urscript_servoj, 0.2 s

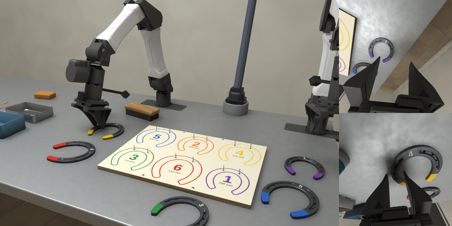R joints -14 14 113 38 90 -1, 386 -382 1, 25 -6 -97, 23 97 0, 40. L joints -7 -2 110 68 91 14, 295 320 93, 7 2 -100, -35 94 0, 75. Camera 1122 270 404, -83 -42 -35, -46 89 1
servoj([-0.2461, 0.2462, 1.9742, 0.6599, 1.5674, -0.0166]) # right
rq_move(119) # right
servoj([-0.1163, -0.0399, 1.9187, 1.1909, 1.5870, 0.2420]) # left
rq_move(0) # left

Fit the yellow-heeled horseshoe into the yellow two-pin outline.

servoj([-0.2459, 0.2462, 1.9743, 0.6591, 1.5687, -0.0149]) # right
rq_move(226) # right
